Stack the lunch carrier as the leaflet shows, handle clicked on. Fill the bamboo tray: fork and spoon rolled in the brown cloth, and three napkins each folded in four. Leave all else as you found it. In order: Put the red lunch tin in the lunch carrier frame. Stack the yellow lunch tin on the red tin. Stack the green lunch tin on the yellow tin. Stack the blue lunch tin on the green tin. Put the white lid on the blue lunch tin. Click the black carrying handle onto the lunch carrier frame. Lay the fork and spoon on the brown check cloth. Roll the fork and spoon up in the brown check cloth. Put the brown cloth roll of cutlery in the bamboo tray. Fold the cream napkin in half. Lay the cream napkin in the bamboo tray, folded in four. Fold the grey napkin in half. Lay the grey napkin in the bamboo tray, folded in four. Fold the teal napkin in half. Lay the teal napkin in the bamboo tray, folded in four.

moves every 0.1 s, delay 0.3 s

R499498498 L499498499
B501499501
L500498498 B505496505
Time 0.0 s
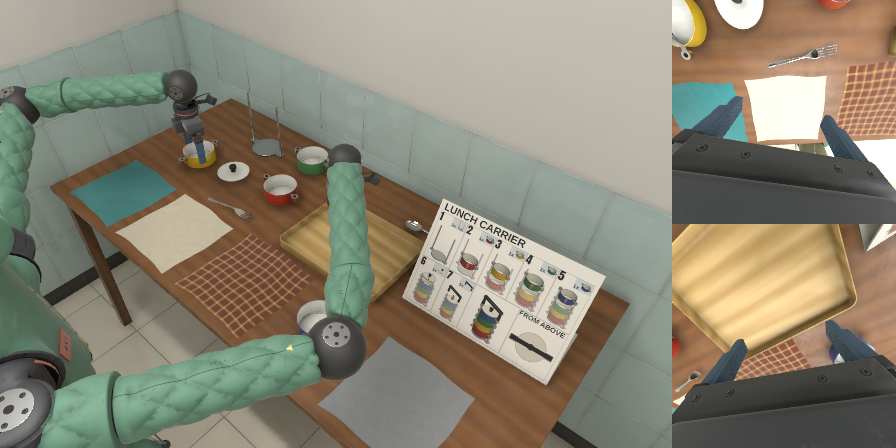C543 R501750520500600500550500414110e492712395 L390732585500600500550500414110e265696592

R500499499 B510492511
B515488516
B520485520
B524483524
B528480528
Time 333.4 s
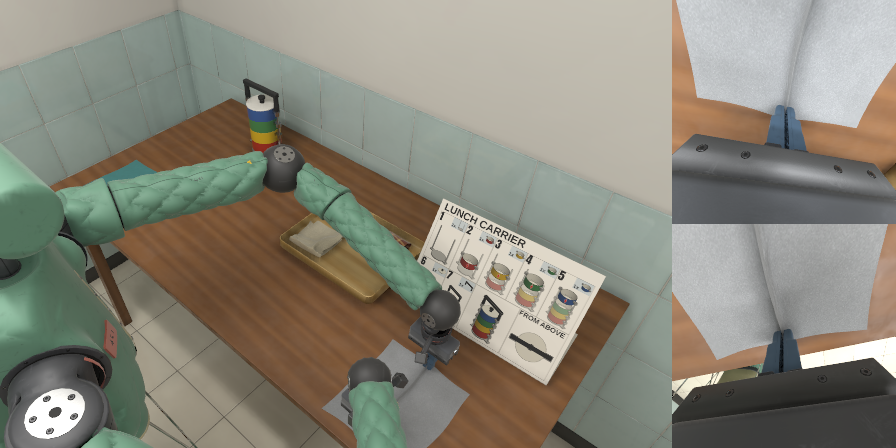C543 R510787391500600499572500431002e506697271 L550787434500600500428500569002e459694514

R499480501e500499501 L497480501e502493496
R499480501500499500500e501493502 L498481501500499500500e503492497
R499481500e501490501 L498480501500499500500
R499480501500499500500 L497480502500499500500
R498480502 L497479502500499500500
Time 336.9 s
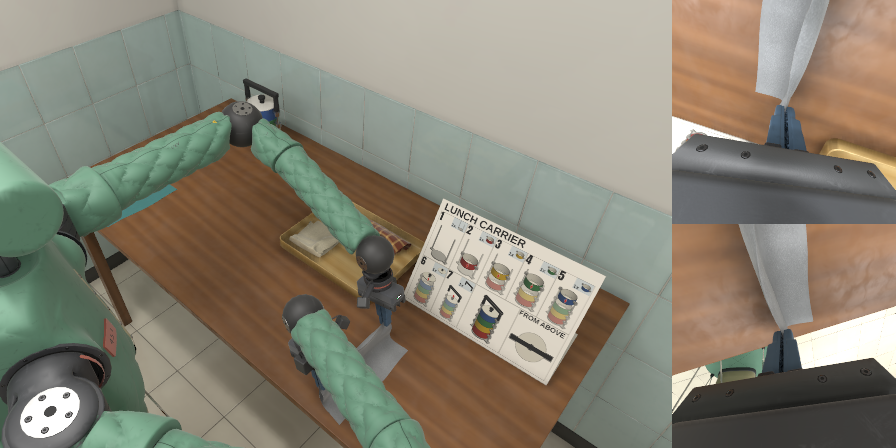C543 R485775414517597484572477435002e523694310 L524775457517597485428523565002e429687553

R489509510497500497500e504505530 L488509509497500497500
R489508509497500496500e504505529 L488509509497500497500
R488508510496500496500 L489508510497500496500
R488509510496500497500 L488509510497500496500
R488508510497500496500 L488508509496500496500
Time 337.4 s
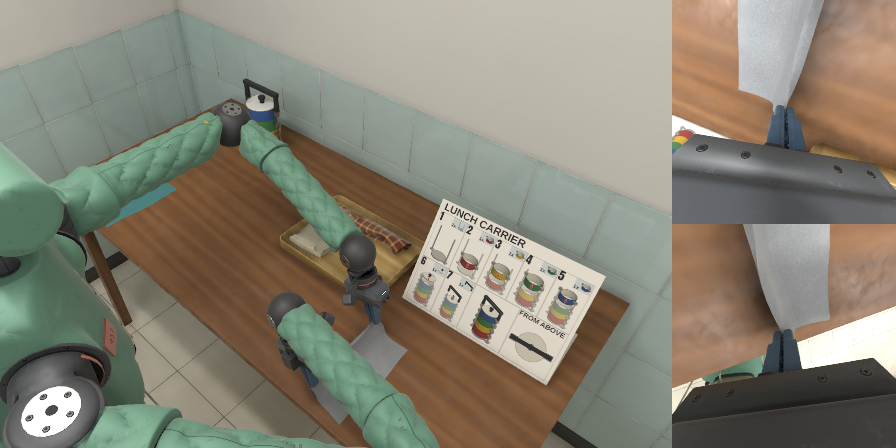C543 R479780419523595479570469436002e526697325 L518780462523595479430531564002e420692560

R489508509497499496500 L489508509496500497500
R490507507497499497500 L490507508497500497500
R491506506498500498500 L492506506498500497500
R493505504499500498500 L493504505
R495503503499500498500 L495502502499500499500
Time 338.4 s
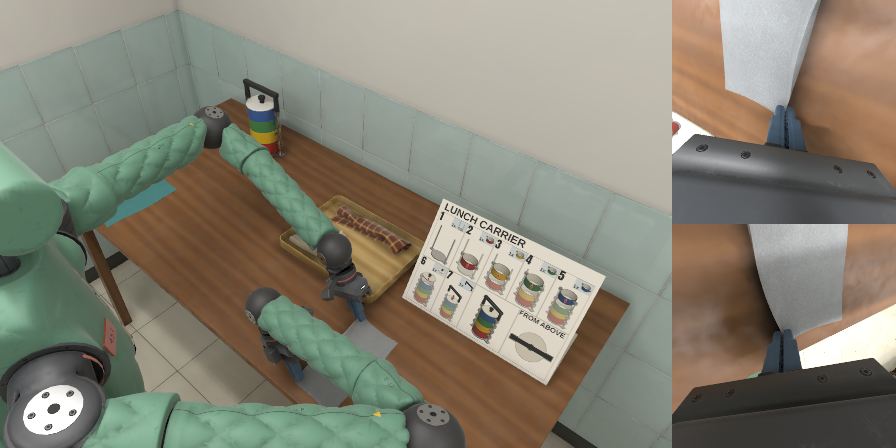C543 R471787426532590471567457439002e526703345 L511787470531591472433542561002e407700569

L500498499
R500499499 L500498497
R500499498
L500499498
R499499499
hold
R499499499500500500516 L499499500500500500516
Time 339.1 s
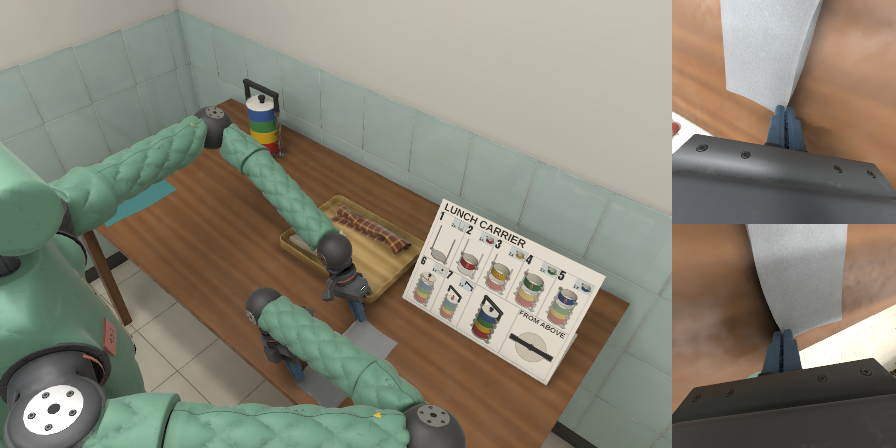C543 R472787426532590471567457439002e526703345 L511787469531591472433542561002e407700569

hold
L499498499
hold
hold
hold
R496497503 L496497502
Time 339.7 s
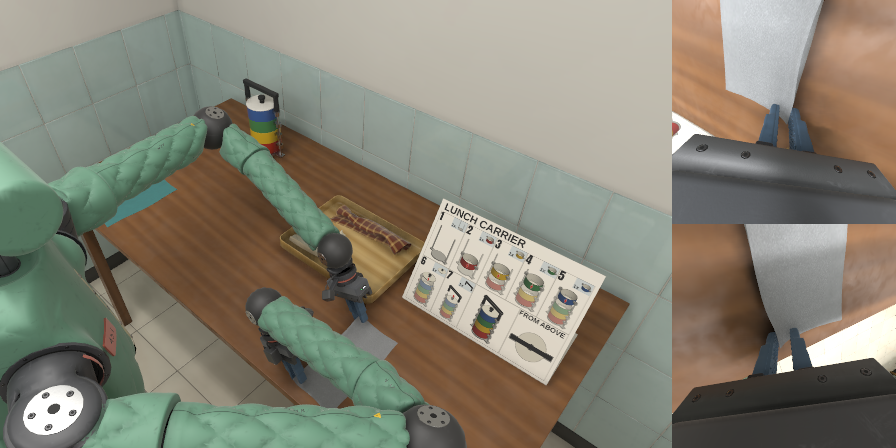C543 R472787425531590471567457439018e526703345 L511787469531591472433542561018e407700569

R493494505 L493494505e497496502
R492490507501500501500 L492490507501500501500
R492488506503500503500 L492487506503500502500
R493484504505500505500e501493490 L493483504505500505500
R495480503506500507500 L494480502506500508500
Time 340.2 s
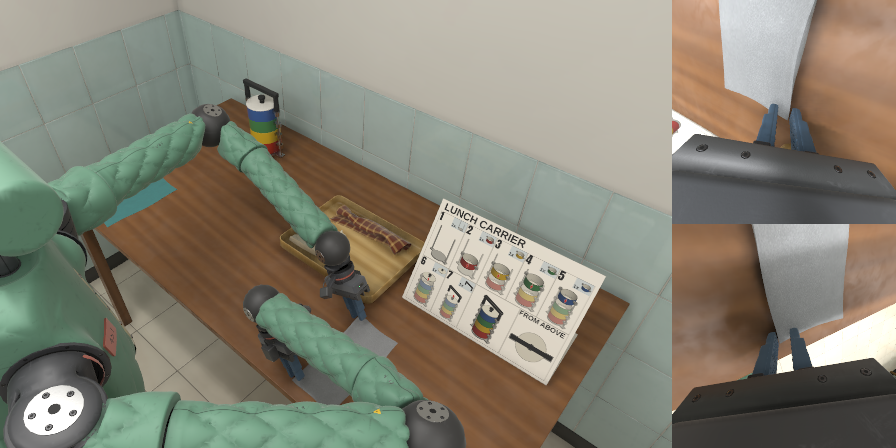C543 R469785428531591472568458439018e526703348 L509785471531591472432542561018e405697570

R496479502507500508500 L496478502508500508500
R496480502507500508500 L495480502508500508500
R500484501506498507500 L495483501506497507500
R504488499504495505500 L495488501504494505500
R508492496502492504500 L494493499502492504500
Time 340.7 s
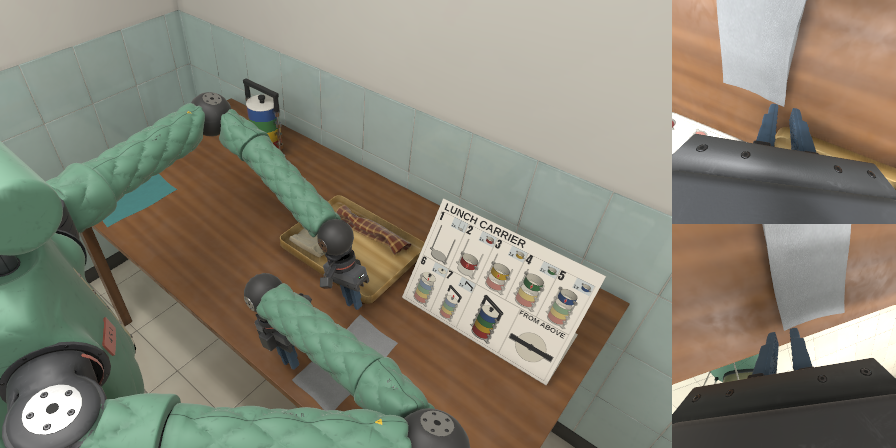C543 R467776430519597482572474436018e527699339 L506776474519597483428525565018e409687568

R511496494501490503500 L494496499501491503500
R512498493501490503500 L494497499501490503500
R513497493501490503500 L494497498501489503500e505498497
R513497493501490502500e497496478 L494497498501489503500e505497495
R512497494501490502500e498494480 L494496498501490503500
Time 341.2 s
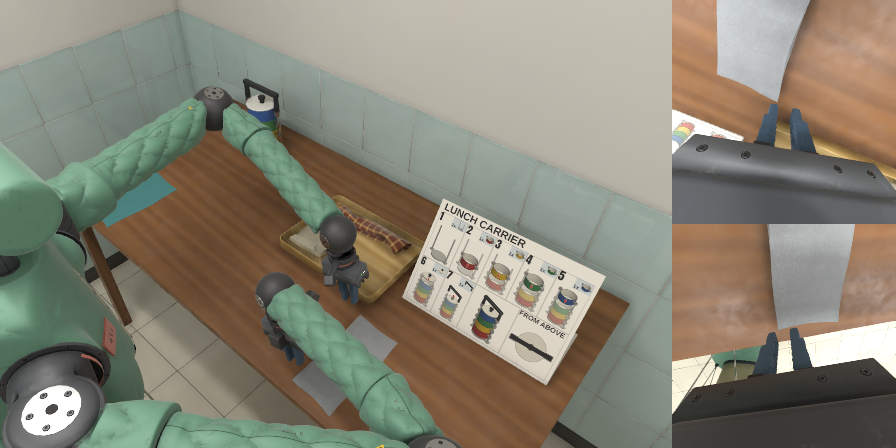C543 R471772428514598489581482445018e526697330 L503772474514598489419518556018e411684567

R512497494501490503500 L494496498501490502500
R512498493501490503500 L493498499501490502500
R513497494501490502500 L494497499501490503500
R512497494501490502500 L494497498501490503500
R512497494501490502500 L494497498501490503500
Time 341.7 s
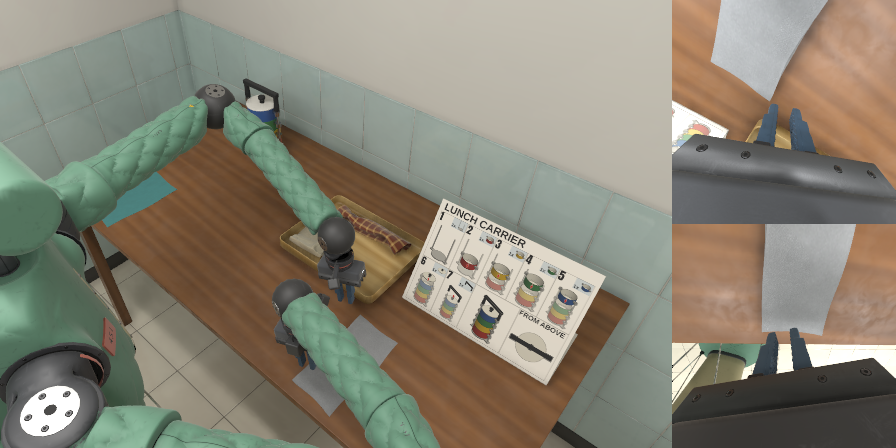C543 R479771424509599493592489463018e524694316 L500771473511599494408512536018e412682566

R512497494501490503500 L493497499501490503500
R511497493501490503500 L493497499501490502500
R511497494501490502500 L493497499501490502500e506499495
R512497494501490502500e496498487 L494497499501489503500
R512497494501490503500e496496488 L494496499501489503500
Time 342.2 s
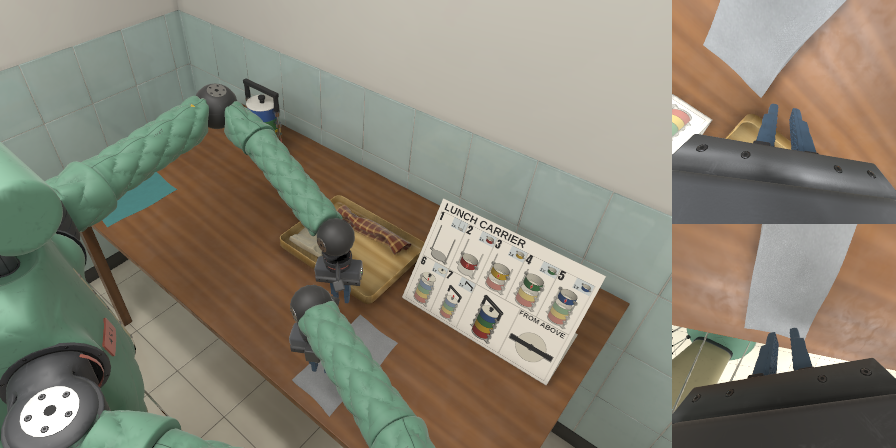C543 R486770421505600497598494482018e522693306 L497770472506600497402506518018e414681565

R512496494501490502500 L494497499501490503500
R511498494501490502500 L493499498501490503500
R510497497501490502500 L494498496500490501500
R510498500500489501503 L495499493499490500503
R508500503500489500500 L495500492499490500500
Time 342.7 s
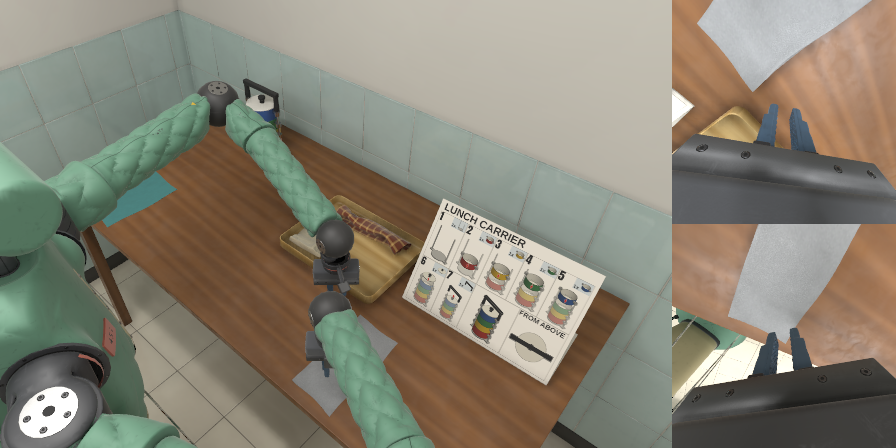C543 R493770418501600500600499501018e519691297 L494769471501600500400501498018e415678564

R507500505501490500500 L496500490498489499505
R508500505501490501500 L496500489498489499500
R508500505500489500504 L496500489498490499500
R507501505500489500500 L496500490499490499500
R507500506501490500500 L496501491499490499504
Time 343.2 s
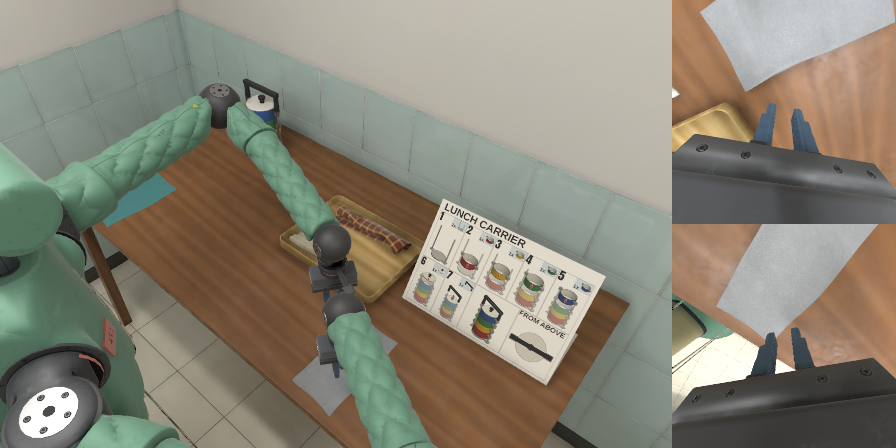C543 R499770419499600501598501521021e519691296 L492770466501600498403501477023e416680563

R508500505501490500500e502500506 L496501490498489499500
R508500505501490500503e502500507 L496501490498489499500
R508500505501490500500e502501507 L496500490498490499500
R507501505501489500500e502502506 L496500490498490499504
R507501505501489500500 L496501490498490499500
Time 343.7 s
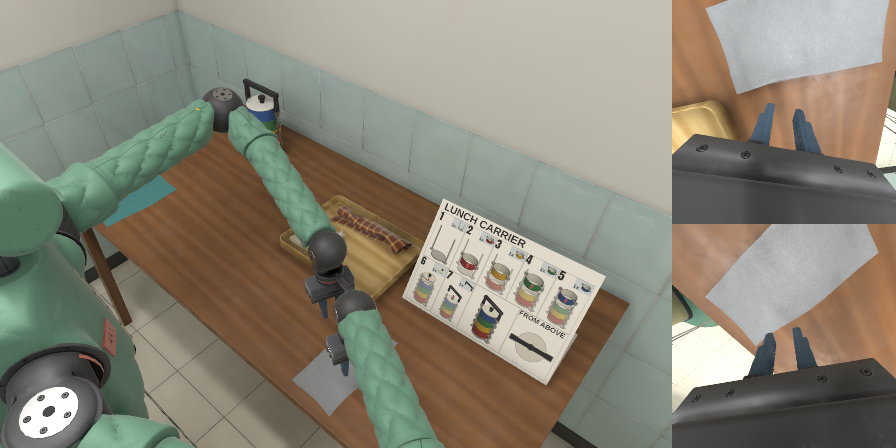C543 R504771421498600502591501541028e519690298 L491771461504600496409502458027e418683562

R508500505500490500504 L497500490499489499500
R507500505500490500500 L496501491499489500500
R507500505501489500500 L496500490498490499503
R507500505501489500500 L496501490498490499500e505505496
R507501505501490500504 L496501490498490499500
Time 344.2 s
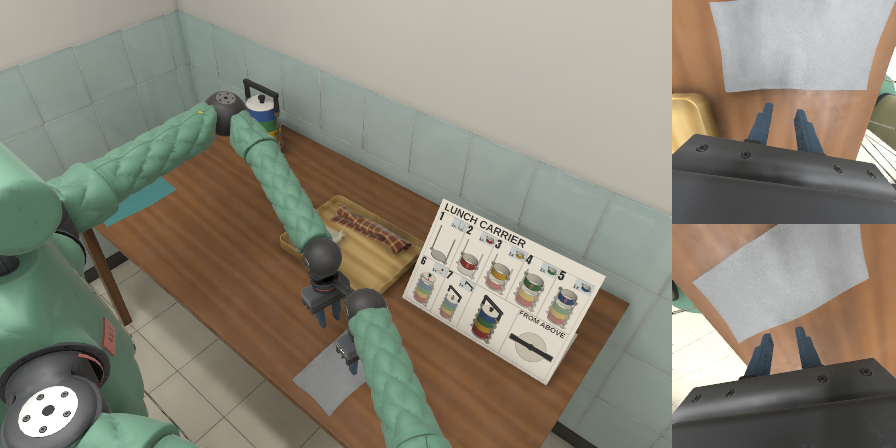C543 R508772424498600502583501556032e520690300 L490772456506600494418502442031e419684561

R506502505501490500500e503500510 L498502490498490499500
R505503506500490500500e503501511 L500504490499491499500
R500507507500494500500e503508510 L503509490499495500500
R495511506e503508511 L506511491499498500503
R493514505 L505513493
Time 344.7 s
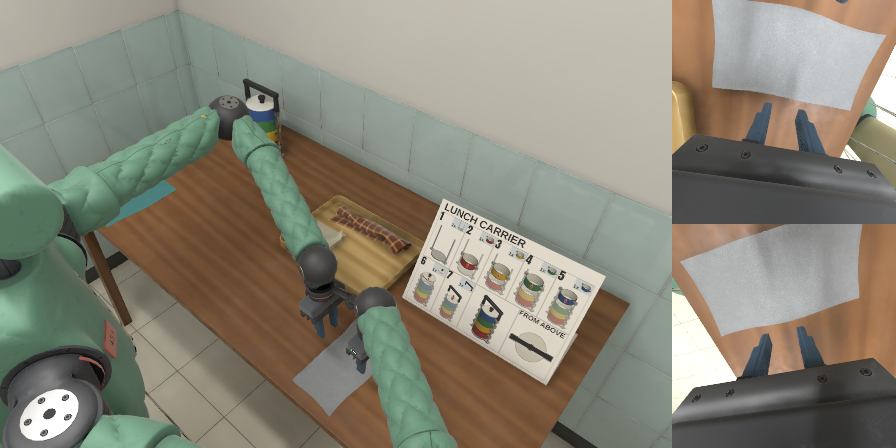C543 R513774426497600503569500572036e521690301 L489774450509599492431500428034e421687560

R495508505 L504507496
R496503503 L502503498
hold
hold
hold
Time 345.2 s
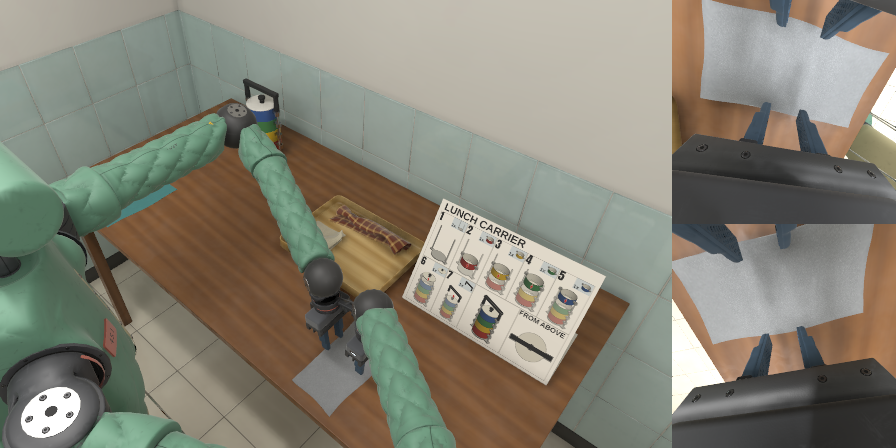C543 R511779429496600503567500574036e522694306 L492779446509599492433500426037e426691556

hold
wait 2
L498498502
R499498501
hold
hold
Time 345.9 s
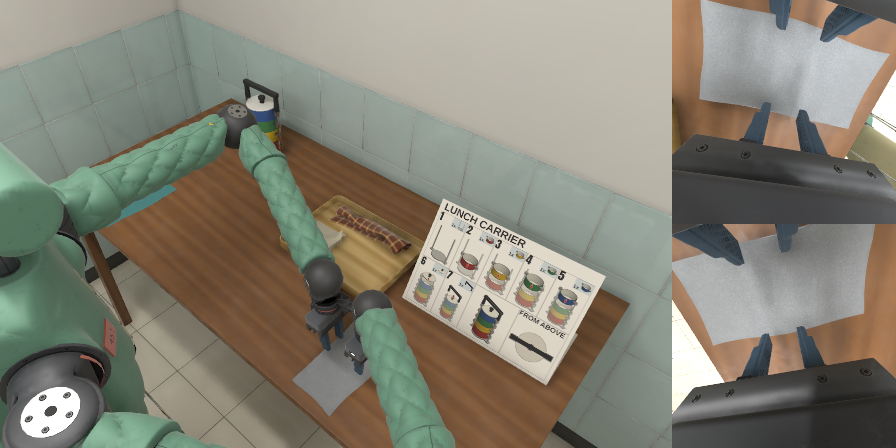C543 R511779429496600503567500574036e522694305 L492779446509599492433500426037e426691556

hold
R498501500 L499501500
R498503500 L499503500
R498505501 L499505501500500499500
R498507501 L499507501
R497509500 L500510500499500499500
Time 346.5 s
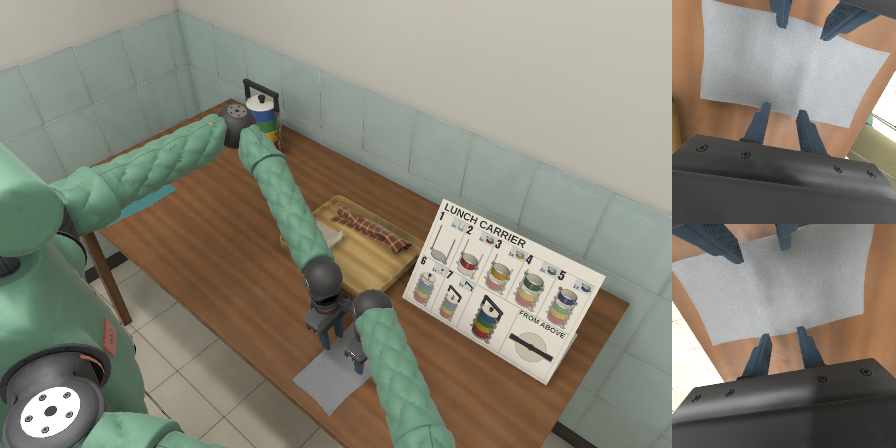C543 R511780429496600503567500574036e522694306 L492780446509599492433500426037e426691556

R497511500499500499500 L500511500
R497510501 L500510501
R497508501500500500503 L500508501499501499500
R498506500 L500505500
R498504500500500499500 L499504500500500499500
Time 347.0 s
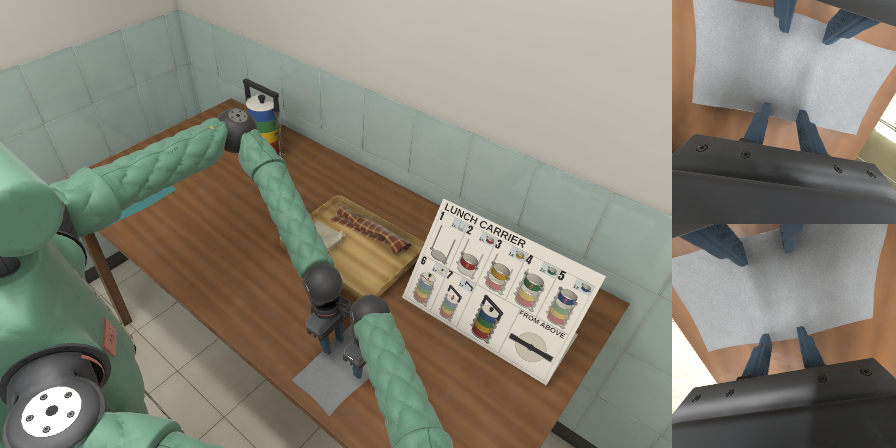C543 R510785429497600502567500574036e522697307 L492785447510599491433500426037e426695556

hold
hold
hold
hold
R499499500
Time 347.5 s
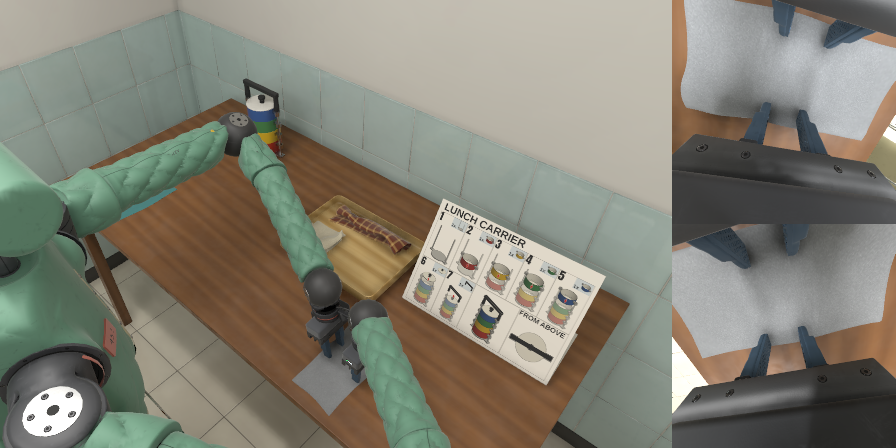C543 R510788430497600503567500574039e522698307 L493788447511599490433500426037e426697556

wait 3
R499499501 L499500500
R499501501 L499501500
R498502500 L499502500
R498502500 L499502500
R499502500500500500496 L499502500500500500496
R499503500
hold
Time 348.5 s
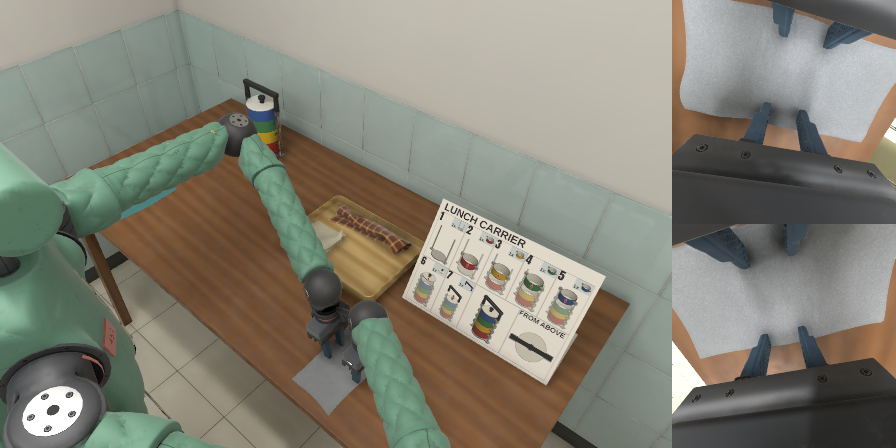C543 R510789430497600503567500574039e522699308 L493789447511599491433501426037e426697556

R499502500500500500496 L499502500499500500497
hold
hold
R499502500500500500496 L499502500500500500496
hold
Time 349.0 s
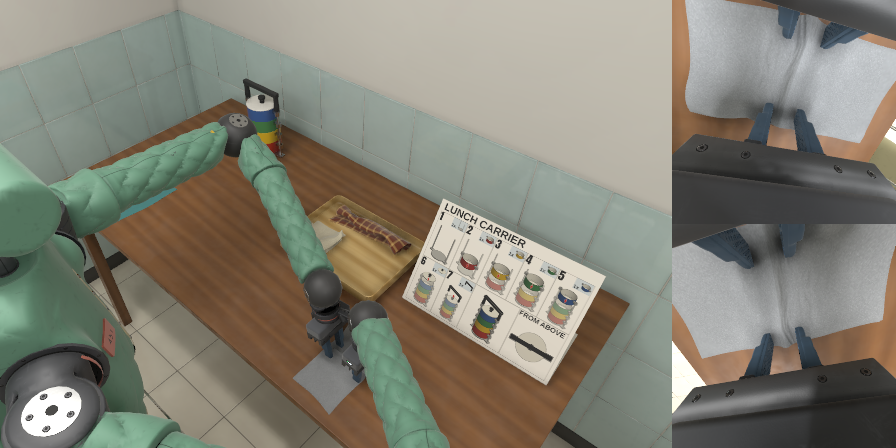C543 R510789429497600502567500574032e522699308 L493789446511599490433500426031e426698556

R498502500500500500496 L499502501500500500497
hold
hold
hold
R499502500500500500496 L499501500500500500496
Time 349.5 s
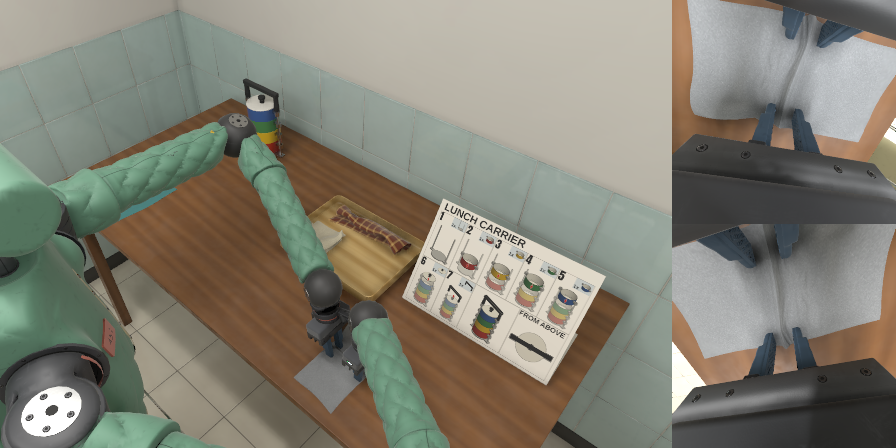C543 R510789429497600502567500574025e522699308 L493789446511599490433500426025e426698556

hold
R498502500500500500497 L499502500500500500497
hold
R499502500500500500496 L498502500500500500496
hold
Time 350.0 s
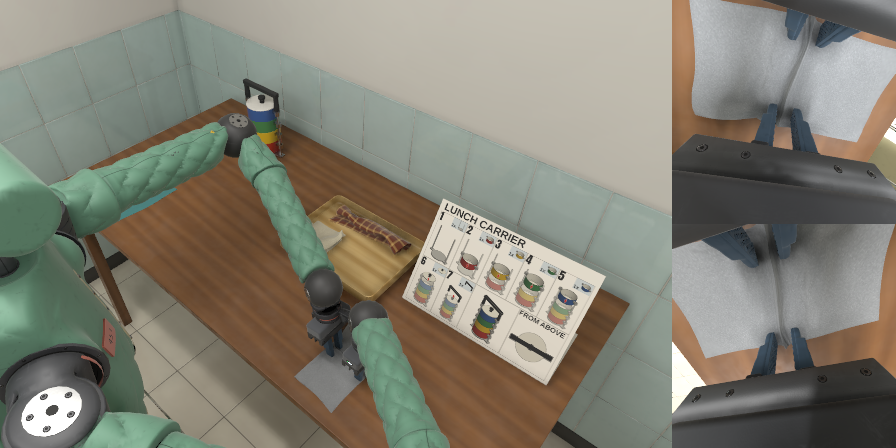C543 R510789430497600502567500574018e522699308 L493789446511599490433500426019e426698556

R498502500500500500497 L499502501500500500497
hold
R499502500500500500497 L498502500500500499497
hold
R499502500500500500497 L498502501500500500497
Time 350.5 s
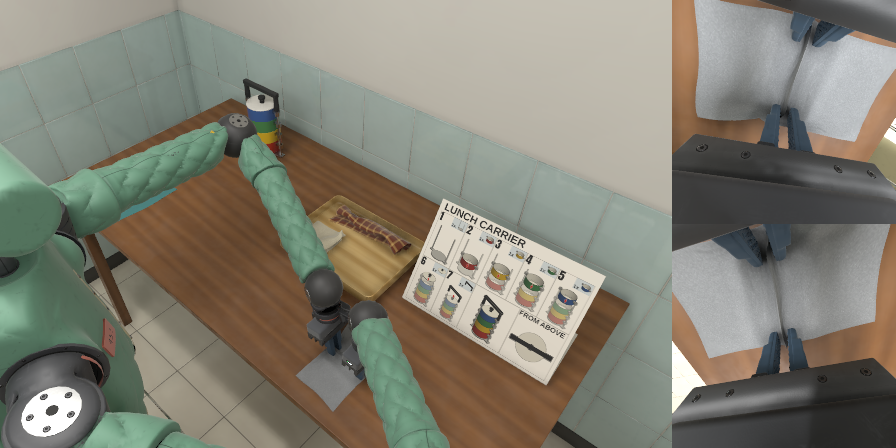C543 R510789429497600503567500574012e522699308 L493789446511599490433500426012e426698556

hold
R498502500500500500497
hold
L499502500500500500497
hold
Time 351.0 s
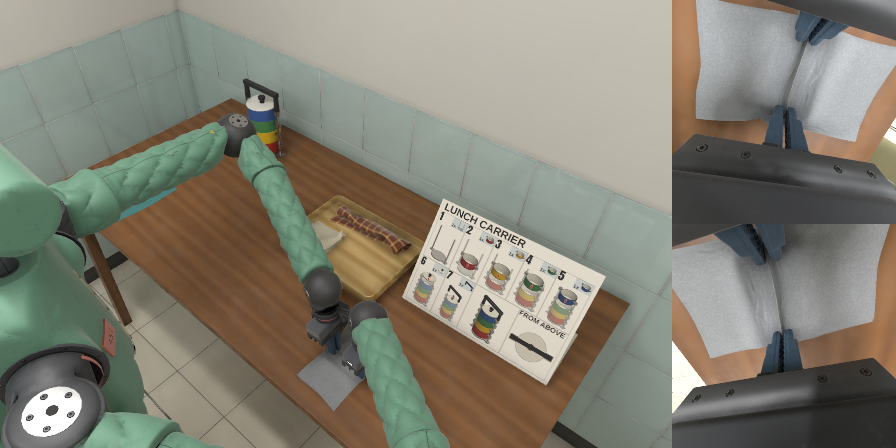C543 R510789430497600503567500574002e522699308 L493789446511599490433500426005e426698556

hold
R499503500500500500506
hold
R498502500 L498502500500500500506
hold
hold
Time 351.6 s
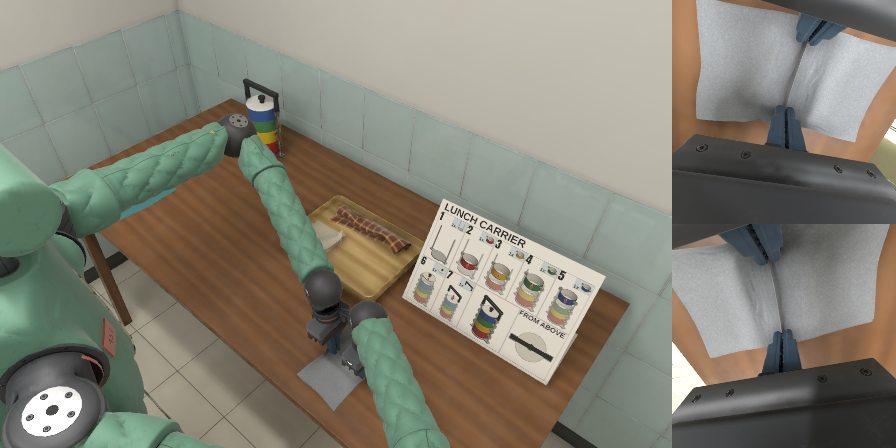C543 R510789430497600503567500574002e522699308 L493789446511599490433500426002e426698556

hold
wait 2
R499499500 L499499500
R499496501 L499496500
R499491501 L498491500
R498485501 L498485500
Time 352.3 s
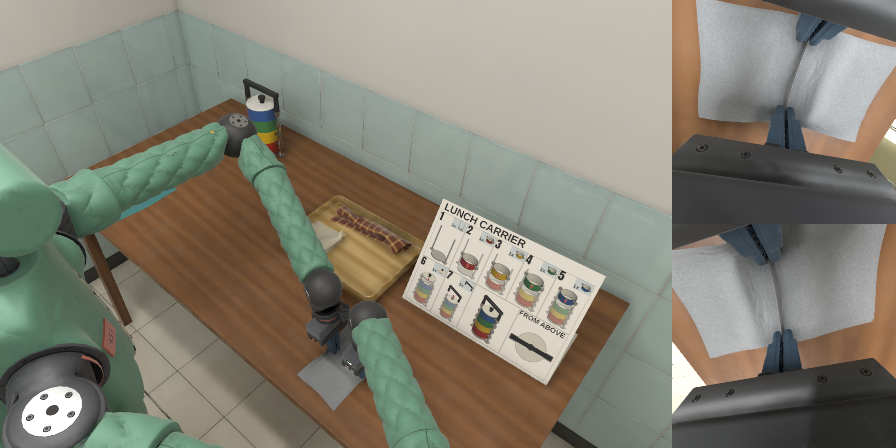C543 R510789429497600503567500574002e522699307 L493789446511599490433500426002e426698556

R498481501 L498482501
R499479501 L498480501
R500479501 L499480500
R500480502 L499479500
R500480502e502490505 L499480501e499489501
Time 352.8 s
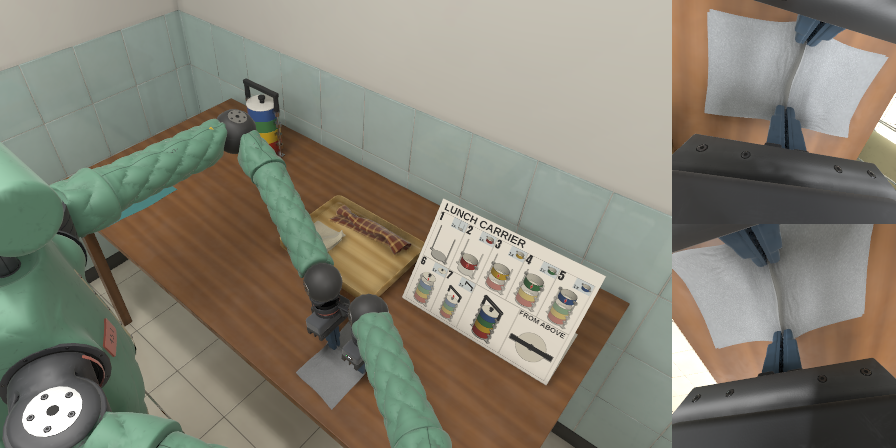C543 R510783430497600503567500574002e522697307 L493783447511599490433500426002e425695556

R500479502 L499480502
R499479503499499500500 L499480503500500501500
R499481504 L499481503
R500480506500500500500 L500481504
R500480506 L499480505
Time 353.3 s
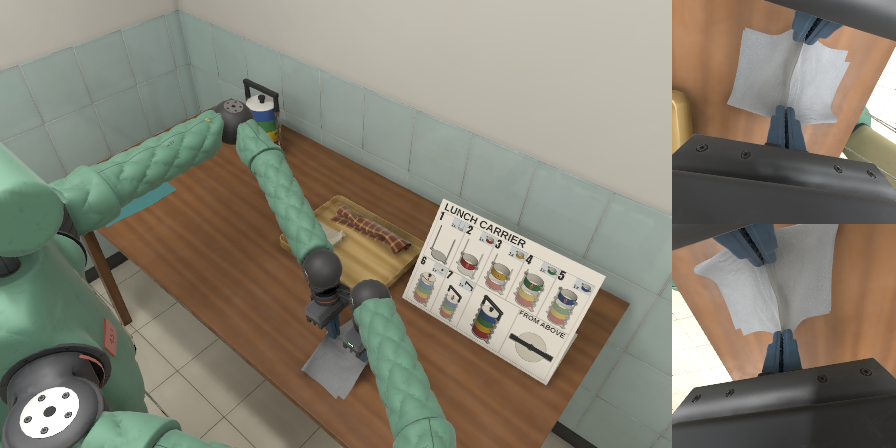C543 R510771431497600502567500574002e522690307 L493771447511599490433500426002e424687558

R499481507 L499480507
R499481507 L499481507
R500480508 L500481507e495491504
R499480508 L500481507e495491504
R499481507 L499481507e496493502
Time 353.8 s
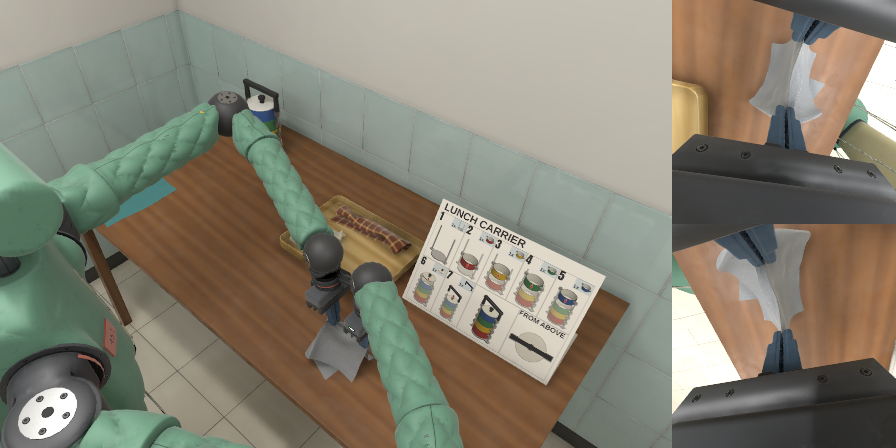C543 R511761434497600502567500574002e523686309 L493761450510599490433500426002e421682560

R500481507e502493509 L499481507e496494502
R500483506e502493509 L500483506e496496503
R499485505 L500485505e498497501
R499490504 L499490504e497499503
R499492503 L499492503
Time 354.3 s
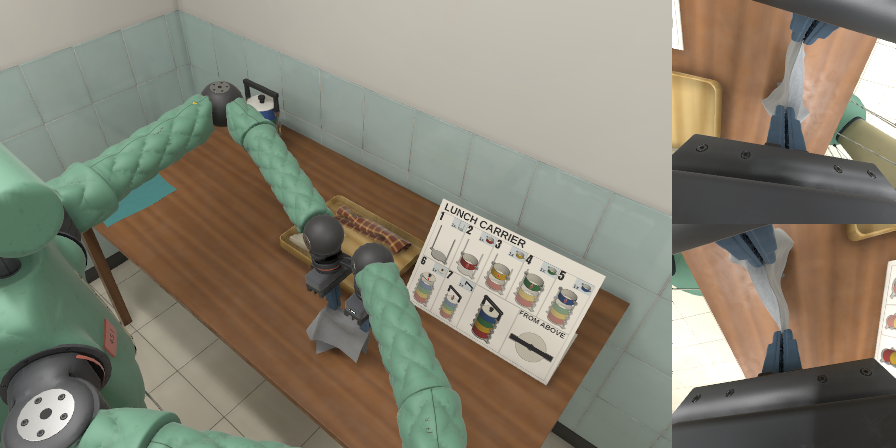C543 R511752438497600502567500574002e523682311 L494752453510599490433500426002e418677561

R499494502
L499498500
hold
hold
hold
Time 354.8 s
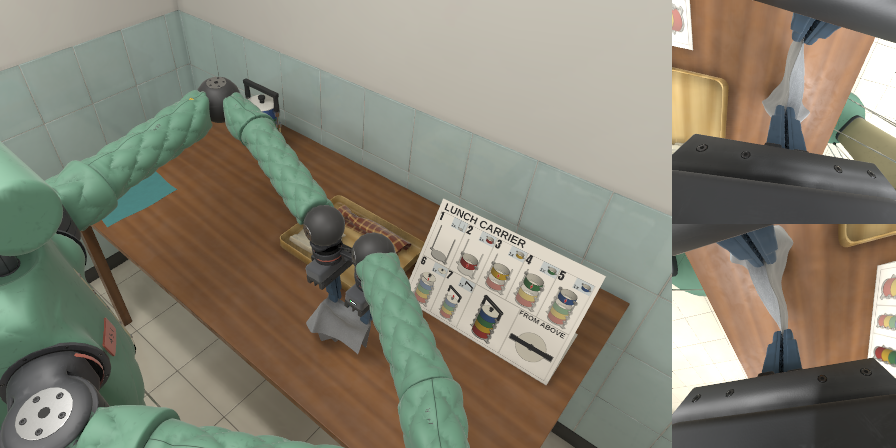C543 R511748439497600502567501574002e524679313 L494748455510599490433500426002e417675562

hold
hold
hold
hold
hold
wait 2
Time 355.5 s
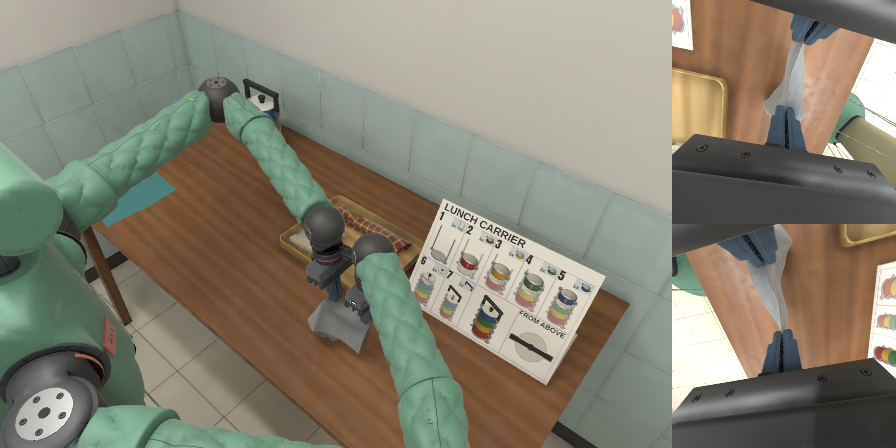C543 R511748439497600502567500574002e524679313 L494748455510599490433500426002e417675562

R497498498 L497499497
R496499495 L495499494
R494499491 L494499491
R493499488 L493499489
R492499485 L492499486499500499500
R490499483 L490498483
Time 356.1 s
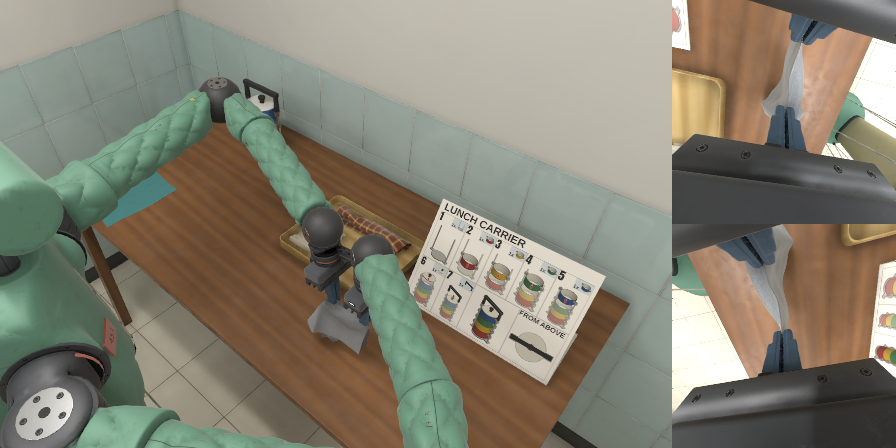C543 R510748437497600502567500574002e523680311 L493748453510599490433500426002e418675562

R489499482 L489499481
R490499482 L490500481
R491500483 L491501483e512502490
R492502483 L492502483e512500490
R494505484 L494504484e512504490
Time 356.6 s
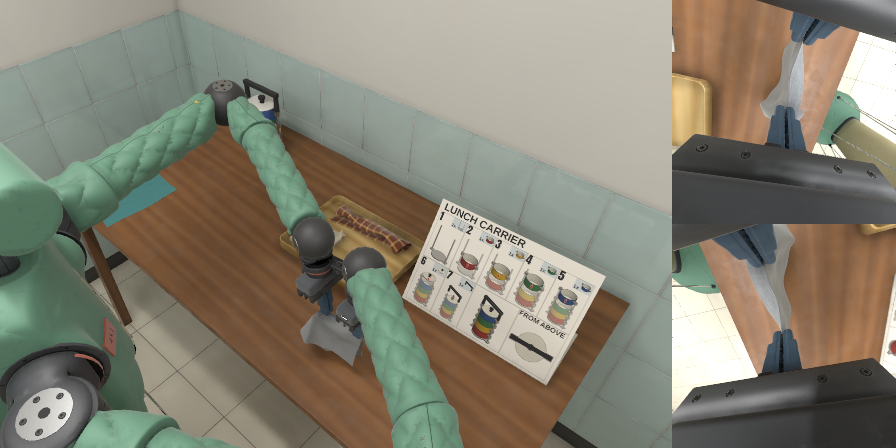C543 R505748428497600502567500574002e521680302 L488748443511599490433500426002e422675558

R497507484e496504487 L496506485
R498509485e495504487 L498509485e513510490
R498511486 L499511485
R500514488 L500515487
R503512491500500499500 L503511490
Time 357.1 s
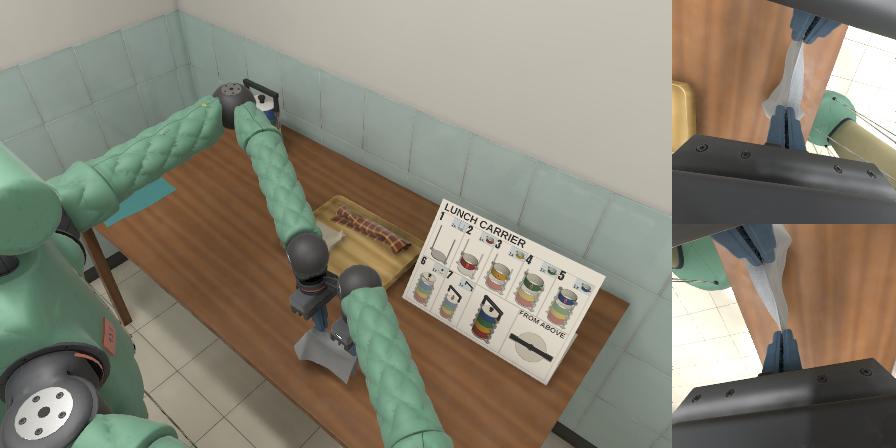C543 R503752419497600502567500574002e518681293 L486751434511599489433500426002e429675553

R504516494 L503516495
R505516498 L504516498
R506515502 L506515501499500500500
R507515505499500501500 L508515504499500501500
R508513508498500502500 L508513508498500501500
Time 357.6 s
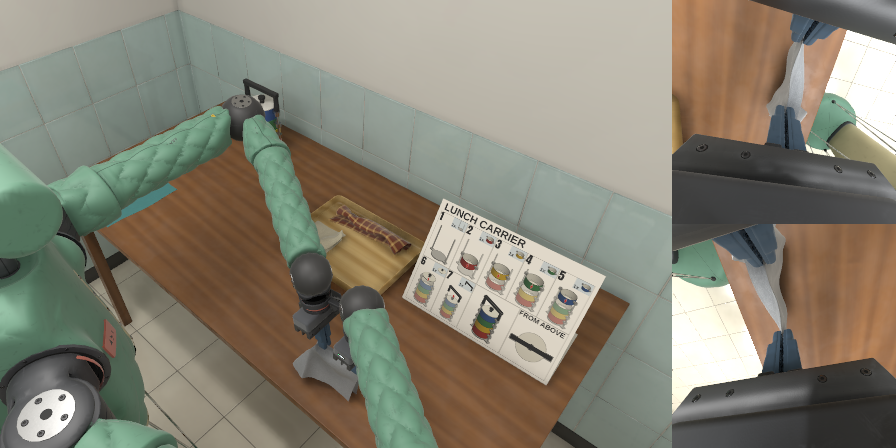C543 R506761414498600502567500574002e516686289 L488761430511599489433499426002e433682549

R508512510497500502500e508503520 L508513510497500502500
R507512511497500502500 L508512511497501502500
R508511511497500502500 L508511510497501502500
R508511510497500503500 L508512510497500503500
R508511510497500503500 L508512511497500503500e497513502
